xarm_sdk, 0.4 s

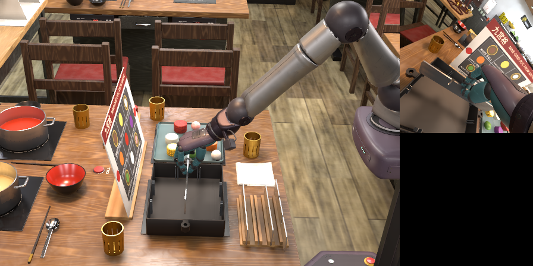R 648 98 149, 12 -7 -99, 99 0 12, 0, tips 15 40 124, 23 54 125, 7 54 125, -10 43 56, -22 42 51. Base. Camera 647 1340 1060, -2 -84 -54, -100 1 3
arm.set_servo_cartesian([647.9, 97.6, 149.2, 172.9, 4.2, 89.6])
arm.set_gripper_position(0)
arm.move_thumb(15.3, 40.4, 123.8)
arm.move_index(23.2, 53.9, 125.2)
arm.move_middle(7.0, 53.6, 125.0)
arm.move_ring(-10.1, 43.4, 55.8)
arm.move_little(-21.8, 41.5, 50.9)
base.move(0.0, 0.0, 0.0)

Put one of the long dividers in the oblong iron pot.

arm.set_servo_cartesian([684.0, 87.6, 144.9, 172.5, 4.6, 89.6])
arm.move_thumb(16.9, 52.4, 119.4)
arm.move_index(22.4, 47.1, 122.2)
arm.move_middle(6.1, 47.1, 121.7)
arm.move_ring(-10.3, 43.7, 55.5)
arm.move_little(-21.4, 41.5, 50.9)
